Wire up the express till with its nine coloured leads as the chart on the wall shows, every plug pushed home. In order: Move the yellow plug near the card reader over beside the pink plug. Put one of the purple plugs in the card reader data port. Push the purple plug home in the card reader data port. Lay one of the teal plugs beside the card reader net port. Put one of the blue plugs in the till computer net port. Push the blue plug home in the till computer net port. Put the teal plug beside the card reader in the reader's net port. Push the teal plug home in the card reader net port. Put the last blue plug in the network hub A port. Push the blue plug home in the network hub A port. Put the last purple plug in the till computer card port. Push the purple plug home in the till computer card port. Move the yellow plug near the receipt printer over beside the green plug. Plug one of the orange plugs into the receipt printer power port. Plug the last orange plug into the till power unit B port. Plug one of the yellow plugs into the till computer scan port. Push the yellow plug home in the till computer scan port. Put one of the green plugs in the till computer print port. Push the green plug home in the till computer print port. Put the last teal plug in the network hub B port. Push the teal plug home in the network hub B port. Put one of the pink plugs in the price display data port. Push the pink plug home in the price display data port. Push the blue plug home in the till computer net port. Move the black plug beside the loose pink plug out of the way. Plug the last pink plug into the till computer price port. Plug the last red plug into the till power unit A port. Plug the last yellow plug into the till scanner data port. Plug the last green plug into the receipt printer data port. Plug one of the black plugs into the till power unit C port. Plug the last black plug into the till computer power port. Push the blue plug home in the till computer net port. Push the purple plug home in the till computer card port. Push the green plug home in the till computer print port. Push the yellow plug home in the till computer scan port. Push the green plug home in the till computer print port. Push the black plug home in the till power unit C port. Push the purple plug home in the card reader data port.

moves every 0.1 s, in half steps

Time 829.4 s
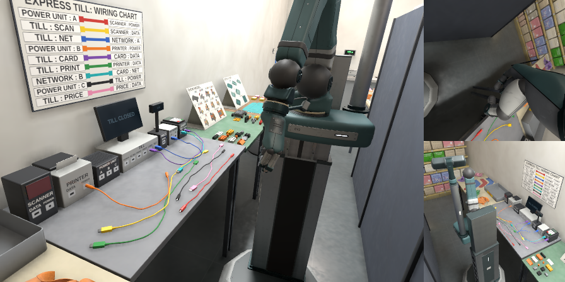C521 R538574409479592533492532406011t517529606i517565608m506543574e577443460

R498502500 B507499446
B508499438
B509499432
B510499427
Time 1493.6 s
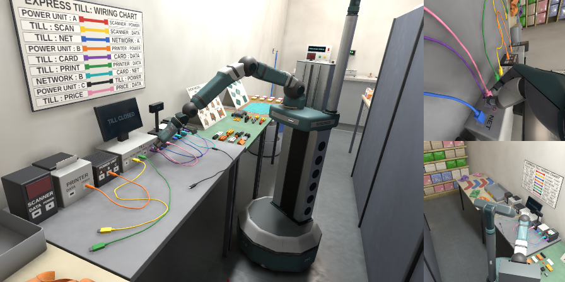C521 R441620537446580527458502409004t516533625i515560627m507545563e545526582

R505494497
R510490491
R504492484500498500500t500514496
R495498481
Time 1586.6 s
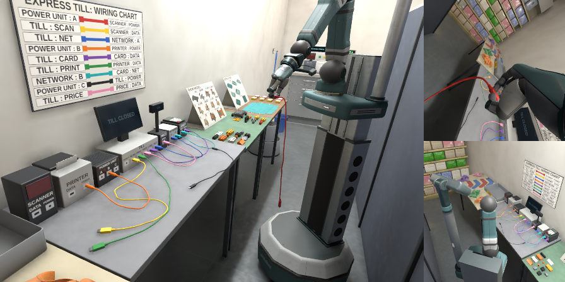C521 R560548498471596496442480421000t519535606i519555608m507545562e637442567

hold
hold
hold
hold
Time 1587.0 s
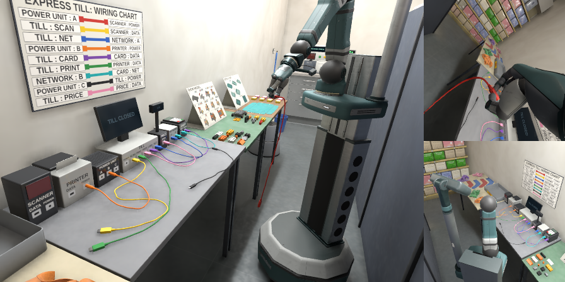C521 R560548498471596496442480421000t519535606i519555608m507545562e637442567

hold
hold
hold
hold
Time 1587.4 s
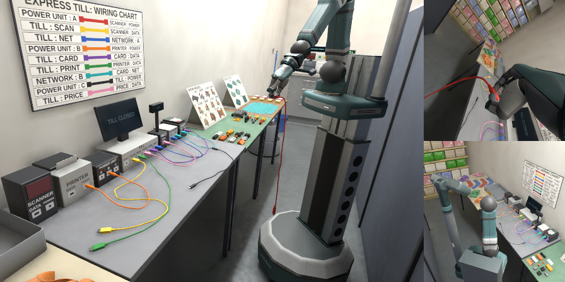C521 R560548498471596496442480421000t519535606i519555608m507545562e637442567

hold
hold
hold
hold
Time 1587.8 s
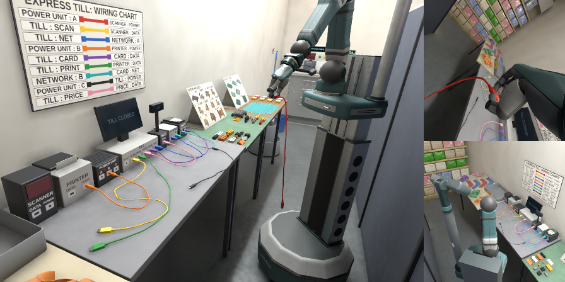C521 R560548498471596496442480421000t519535606i519555608m507545562e637442567

hold
hold
hold
hold
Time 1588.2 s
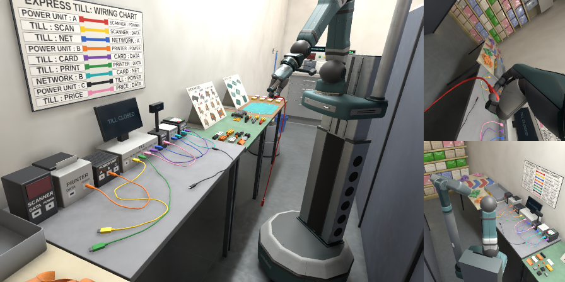C521 R560548498471596496442480421000t519535606i519555608m507545562e637442567

hold
hold
hold
hold
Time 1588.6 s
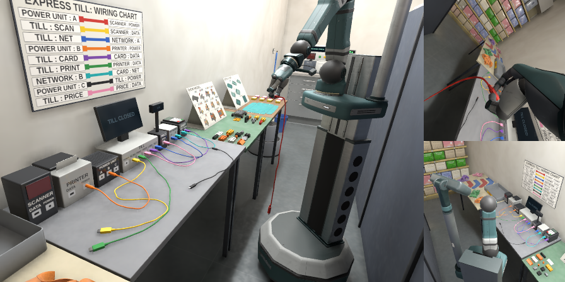C521 R560548498471596496442480421000t519535606i519555608m507545562e637442567

hold
hold
hold
hold
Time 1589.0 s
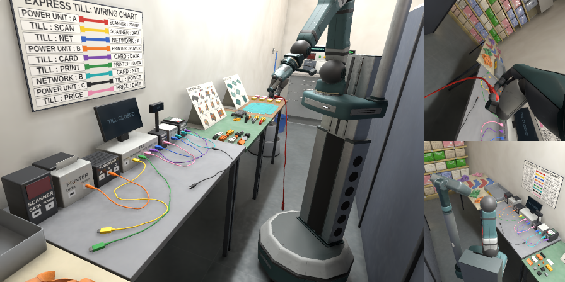C521 R560548498471596496442480421000t519535606i519555608m507545562e637442567

hold
hold
hold
Rt499514493
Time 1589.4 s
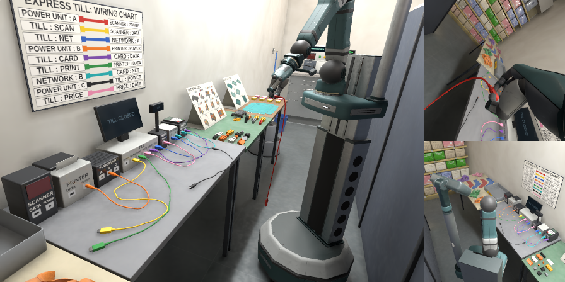C521 R560548498471596496442480421000t519535606i519555608m507545562e637442567

hold
hold
hold
hold
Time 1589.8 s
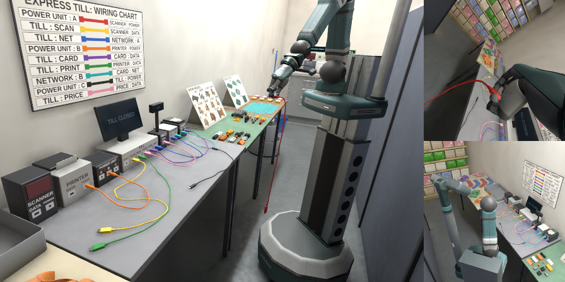C521 R560548498471596496442480421000t516535606i519555608m507545562e637442567

hold
hold
hold
hold
